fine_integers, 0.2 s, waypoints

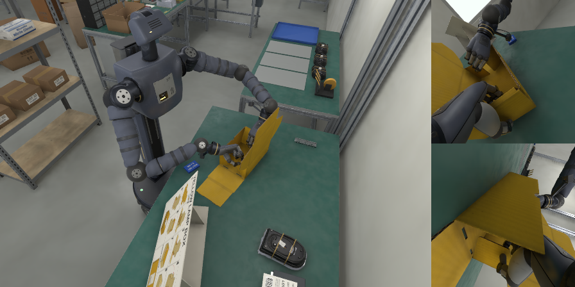R 584 8 869, 92 -9 -37, 10 100 0, 0, tips 17 36 106, 19 51 109, 7 45 62, -10 43 56, -22 42 51. L 535 203 832, 0 1 -100, 1 100 1, 42, tips 15 -21 124, 21 -76 125, 4 -80 125, -12 -77 122, -28 -79 109. Base. Camera 909 -684 1797, -40 56 -72, 80 59 2
58448,835,86936,988,19521,-600,0,1678,3560,10630,1912,5055,10867,655,4546,6234,-1023,4297,5609,-2174,4151,5124,53469,20278,83175,-84,-31370,-133,4240,1502,-2061,12382,2083,-7631,12532,399,-7971,12521,-1229,-7738,12196,-2767,-7908,10935,0,0,0

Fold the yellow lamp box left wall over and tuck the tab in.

58564,1057,86413,920,19501,-632,35,1964,5486,9490,2335,3375,9481,652,4554,6236,-1058,4239,5579,-2203,4122,5166,53510,20595,82496,-73,-31340,-268,2433,1598,-3463,12129,2082,-6928,12424,399,-7469,12413,-1229,-7336,12196,-2767,-7509,10935,0,0,2
